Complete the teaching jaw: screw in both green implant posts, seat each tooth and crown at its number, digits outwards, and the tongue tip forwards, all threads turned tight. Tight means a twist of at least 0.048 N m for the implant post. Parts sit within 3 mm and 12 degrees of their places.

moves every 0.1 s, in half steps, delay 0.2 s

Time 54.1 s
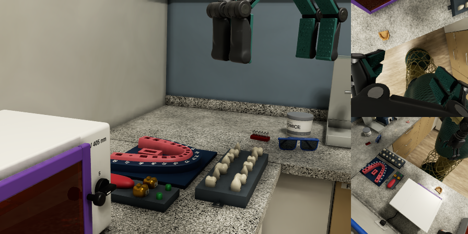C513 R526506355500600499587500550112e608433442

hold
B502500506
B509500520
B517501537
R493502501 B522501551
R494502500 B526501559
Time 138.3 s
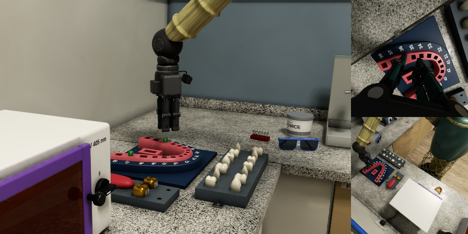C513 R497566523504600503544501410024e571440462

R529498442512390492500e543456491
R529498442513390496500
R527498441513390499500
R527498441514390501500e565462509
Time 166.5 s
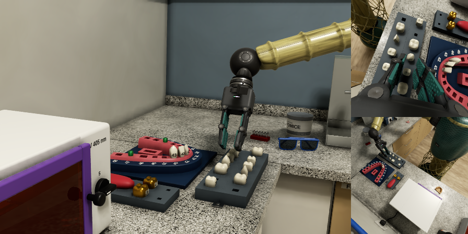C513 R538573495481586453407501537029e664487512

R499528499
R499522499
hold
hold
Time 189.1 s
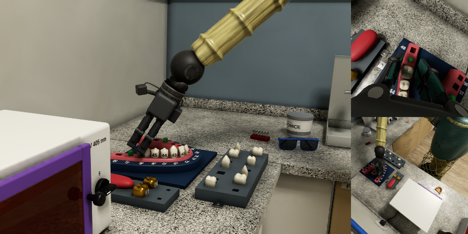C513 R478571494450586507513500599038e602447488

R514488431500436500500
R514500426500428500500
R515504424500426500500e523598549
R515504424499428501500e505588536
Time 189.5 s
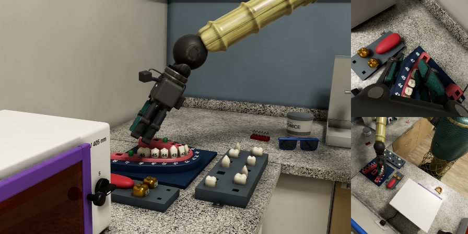C513 R481563483452587489477499597038e615459499

R515506424499430501500e489576523
R514514423500430500500e475568514
R514526429500434500500
R510538451499454499500
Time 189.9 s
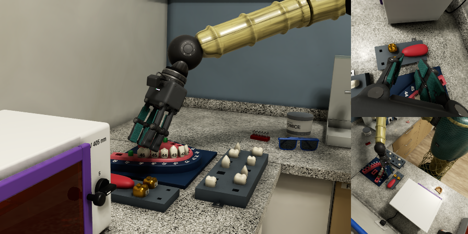C513 R484564467464587466430499571038e617476507

R504540475500476500500
R503530489500490500500
R502514496
hold
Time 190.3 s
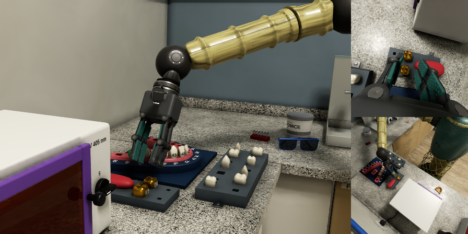C513 R486571456478587456410499543038e611486507

hold
hold
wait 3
R502510496
R503520495
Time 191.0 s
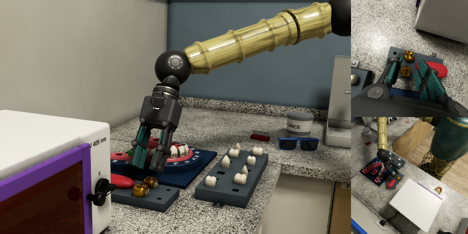C513 R486573455479587455409499542038e610487507

R502528496
R499530499
R499528499e494520503
R500522500
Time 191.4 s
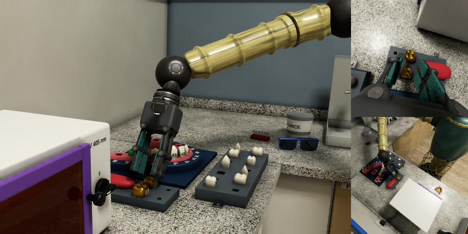C513 R486577455479587455409499542038e610488508

R500512500
hold
hold
R500500497500500500462
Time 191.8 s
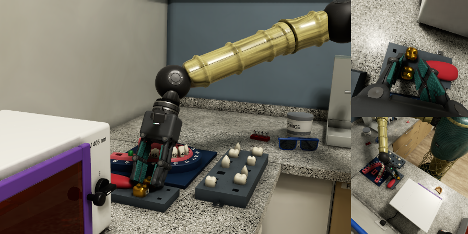C513 R486582455479587455409499542038e609491508

hold
R500498500
hold
hold
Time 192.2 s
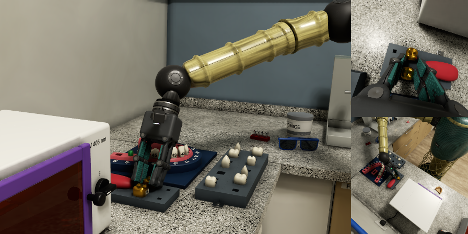C513 R486582455479587455409499542029e609491508

hold
R500494500
R500484500
R501470499
R500456500500502500500
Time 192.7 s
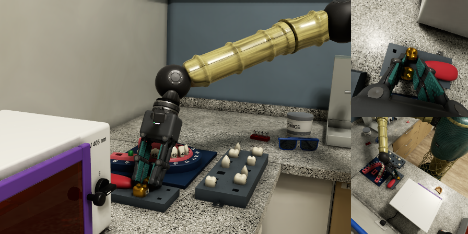C513 R486581455479587455409499542029e609491508

R494438514500512500500
R486430529499528499500e524460497
R476448551497548500500e527458497
R469474571499566501500e522448491
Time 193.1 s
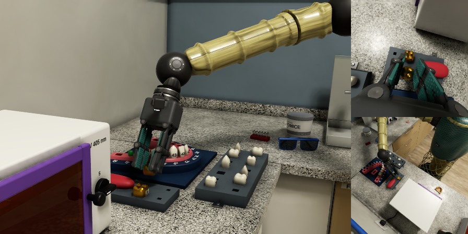C513 R486572456477587456411499545029e611485507

R466490579500572500500e511442485
R465498577500574500500e493432474
R465498577501574501500e477418462
R466500576503574500500e459408448
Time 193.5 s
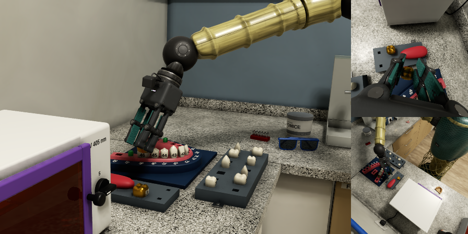C513 R480564470460586469439500579029e615475506

R468502575501572499500
R468506572501570499500
R477518555501552499500
R485530535503532500500
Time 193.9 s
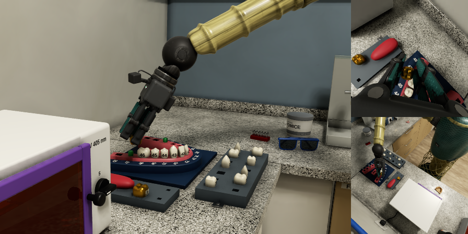C513 R473565487450586494490500599029e607457496

R495528518503516500500
R500516506
R501506499500502500500
hold
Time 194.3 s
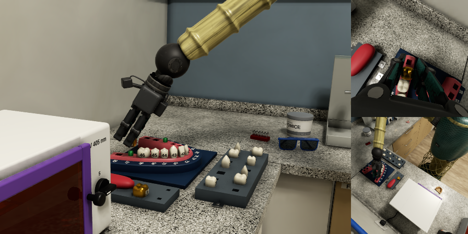C513 R469569496450586509517500599029e595448485

hold
hold
hold
hold
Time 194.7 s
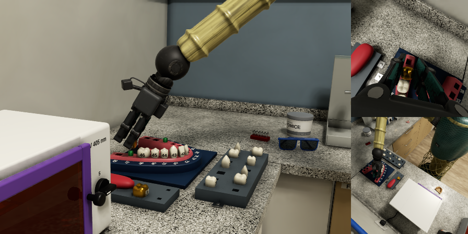C513 R469570496450586509518500598029e594447484

hold
R500504500
R499512499
R499518499e493508501
R499520499e490510501
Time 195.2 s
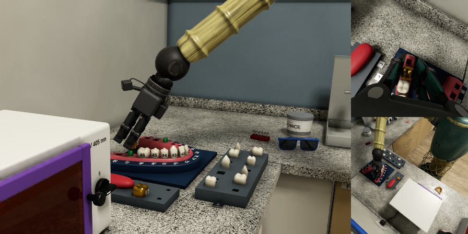C513 R469571496450586509518500598029e594448485

R500520500e489508499
R500518500e490506498
R500510500e493504498
Re497500500
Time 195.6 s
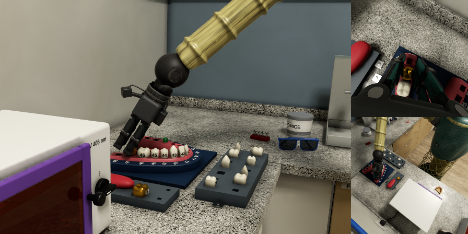C513 R469575496450586509518500598029e592450485

R500502497
hold
R500502497500498500510
R500502500500500500508
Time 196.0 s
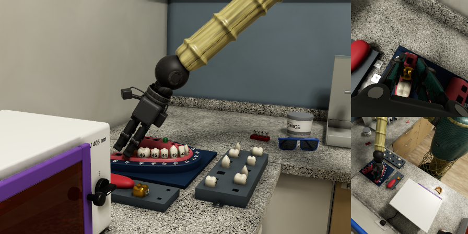C513 R469576496450586510518499598029e591450484

R500502500500500500500
hold
R499500499
R500494500
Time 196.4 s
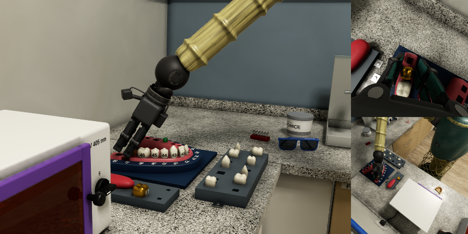C513 R469576496450586510517499598037e591449484

R500486500
R500474500
R503462500500498500500e526494509
R521448503500488500500e562504533
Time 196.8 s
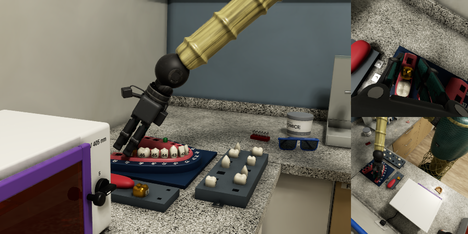C513 R469574496450586509517499598037e592449484

R544444507500476500500
R570462512500464500500e611528561
R588488515500454500500e616538560
R596502514499448501500e614546556
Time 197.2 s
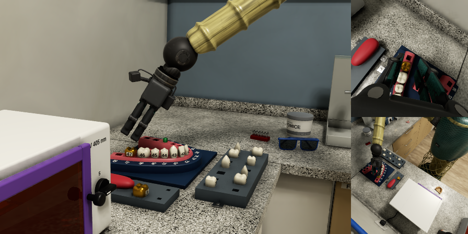C513 R476564497450586504505499600037e604449490

R597504512499444501500e612552550
R604504514499442499500
R611504516499440499500
R618504518499436499500
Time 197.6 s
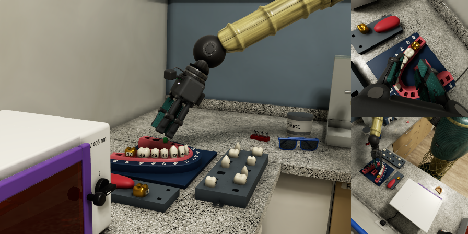C513 R497564499452586484466499594037e629458501

R624504518499434499500
R622504517499434499500
R617508516499436499500
R604516514500442497500
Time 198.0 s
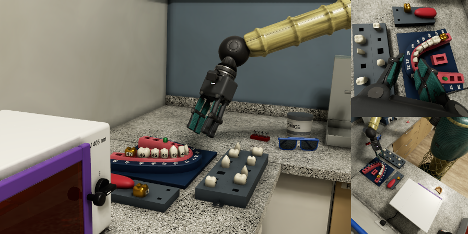C513 R523564503465586463427500569037e654474509

R569528508500460497500
R535536503499480499500e508528506
R511528501499492499500
R503514500
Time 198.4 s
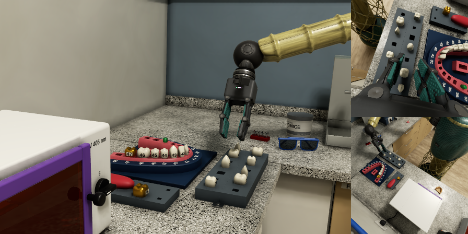C513 R541568505480586453408500539037e665482510

hold
hold
R499500499
R500510500
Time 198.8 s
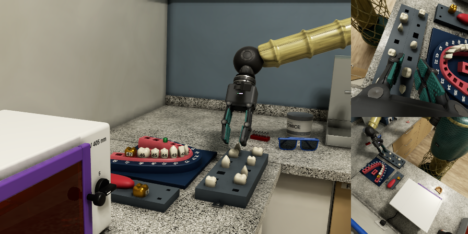C513 R542571505481586453407501537037e666484511

R500518500499500499500
R497526500
R497532500
R499530499
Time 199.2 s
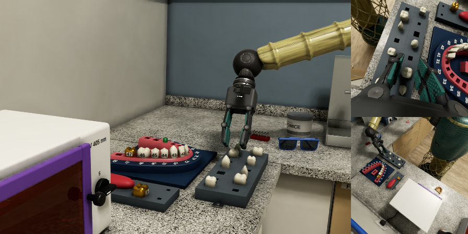C513 R542574506482586452407501537037e665485511

R501522499
R501510499
hold
hold
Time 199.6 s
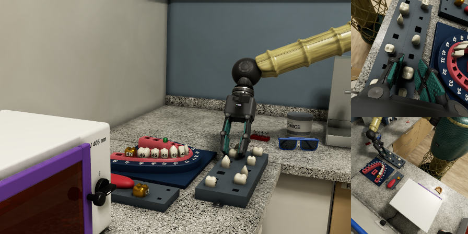C513 R542580506482586452407501537037e663487512

R499502499501500499463
hold
hold
hold
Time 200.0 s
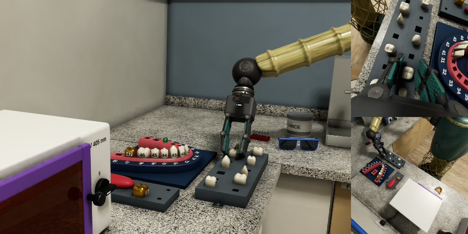C513 R542580506482586453407501537034e663487511

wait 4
R501496499
R501486499
R500470500
R499454499
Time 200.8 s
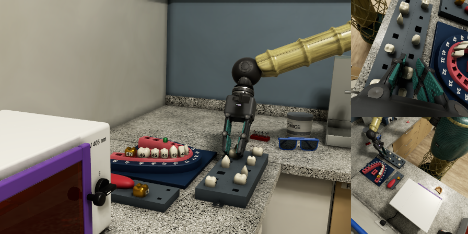C513 R542579506482586453407501537026e663487511

R492436497500504500500
R476424494500512500500e505476493
R444434491500526500500
R411452488499542501500
